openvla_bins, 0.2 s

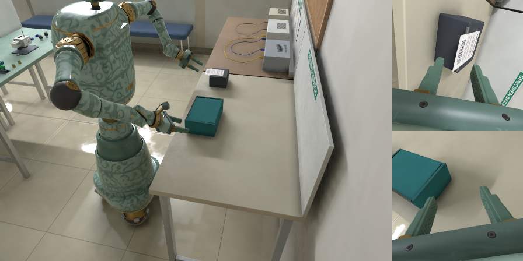R -60 -21 1232, 78 17 60, 42 57 -71, 68. L 18 -402 1788, 86 49 12, 44 -62 -65, 43. Base. Camera 919, -2 -78 -63

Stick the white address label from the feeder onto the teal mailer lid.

128 128 128 128 128 128 157 143 134 129 127 125 125 100 128 128 128
